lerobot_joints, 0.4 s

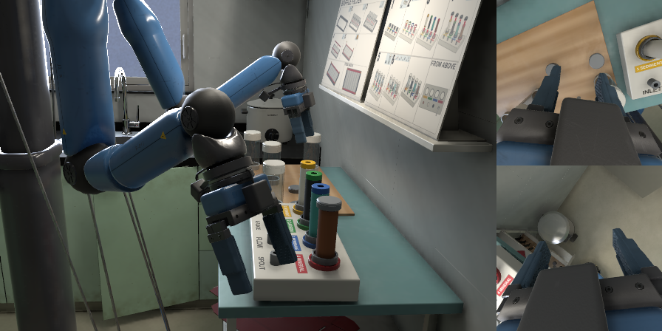R joints 42 -5 127 0 -93 1, 376 -485 178, 34 -32 -88, -68 -73 0, 94. L joints -2 17 110 2 -111 -28, 558 188 212, 27 -5 -96, -51 -85 -10, 53. Torso joints 800. Base. Camera 310 -1028 486, 7 96 -28, 100 -7 2
{"right_j1.pos": 42.1, "right_j2.pos": -4.9, "right_j3.pos": 126.5, "right_j4.pos": -0.5, "right_j5.pos": -93.5, "right_j6.pos": 0.5, "right_grip.pos": 100, "left_j1.pos": -2.4, "left_j2.pos": 16.8, "left_j3.pos": 109.6, "left_j4.pos": 2.1, "left_j5.pos": -110.6, "left_j6.pos": -28.2, "left_grip.pos": 56, "t1.pos": 800.4, "forward.pos": 0.0, "left.pos": 0.0, "turn_left.pos": 0.0}

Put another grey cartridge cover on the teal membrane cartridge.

{"right_j1.pos": 42.0, "right_j2.pos": -4.9, "right_j3.pos": 126.5, "right_j4.pos": -0.5, "right_j5.pos": -93.5, "right_j6.pos": 0.6, "right_grip.pos": 100, "left_j1.pos": 7.3, "left_j2.pos": 19.1, "left_j3.pos": 100.9, "left_j4.pos": 0.5, "left_j5.pos": -109.9, "left_j6.pos": -36.0, "left_grip.pos": 56, "t1.pos": 800.4, "forward.pos": 0.0, "left.pos": 0.2, "turn_left.pos": 0.0}
